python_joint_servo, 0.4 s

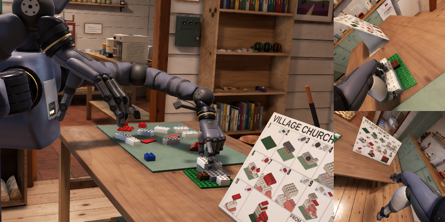R joints 101 105 -56 112 -81 95 -170, 330 -500 1109, 0 0 -100, 100 0 0, 96, tips 15 -12 123, 21 106 124, 4 106 125, -13 107 122, -28 104 102. L joints 89 37 -98 78 115 -52 -38, 602 117 848, -4 -1 -100, -34 94 1, 38, tips 14 -12 124, 14 -85 125, 7 -45 62, -10 -42 56, -22 -42 51. Torso joints 595. Base. Camera 485 -1348 1295, -1 98 -19, 100 2 5
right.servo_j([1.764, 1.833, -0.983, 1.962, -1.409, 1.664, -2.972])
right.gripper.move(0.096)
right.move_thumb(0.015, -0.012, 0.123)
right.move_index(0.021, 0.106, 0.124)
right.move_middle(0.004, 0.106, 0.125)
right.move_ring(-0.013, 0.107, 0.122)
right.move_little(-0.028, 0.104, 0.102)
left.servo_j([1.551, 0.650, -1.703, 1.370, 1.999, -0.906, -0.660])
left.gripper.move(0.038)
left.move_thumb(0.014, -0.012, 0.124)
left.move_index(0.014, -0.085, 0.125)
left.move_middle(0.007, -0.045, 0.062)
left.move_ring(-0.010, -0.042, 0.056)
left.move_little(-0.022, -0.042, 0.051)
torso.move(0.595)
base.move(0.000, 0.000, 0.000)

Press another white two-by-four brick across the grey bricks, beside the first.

right.servo_j([1.762, 1.829, -0.985, 1.959, -1.411, 1.662, -2.971])
left.servo_j([1.534, 0.639, -1.710, 1.357, 1.984, -0.897, -0.663])
left.gripper.move(0.023)
left.move_thumb(0.018, -0.056, 0.111)
left.move_index(0.020, -0.039, 0.112)
left.move_middle(0.007, -0.045, 0.063)
left.move_ring(-0.010, -0.043, 0.056)
left.move_little(-0.021, -0.042, 0.051)
